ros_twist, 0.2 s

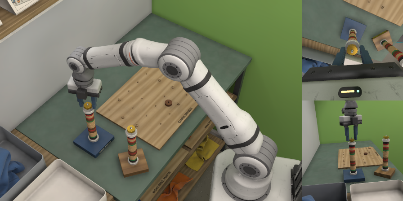R 658 -158 1040, 1 0 -100, -100 -1 -1, 38. Base. Camera 242 740 2175, 13 -64 -76, -98 -20 0

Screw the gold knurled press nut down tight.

twist: {linear: {x: 0.001, y: 0.002, z: -0.002}, angular: {x: -0.04, y: -0.01, z: 2.08}}
gripper: {position: 0.038}
cmd_vel: {linear: {x: 0.000, y: 0.000}, angular: {z: 0.00}}
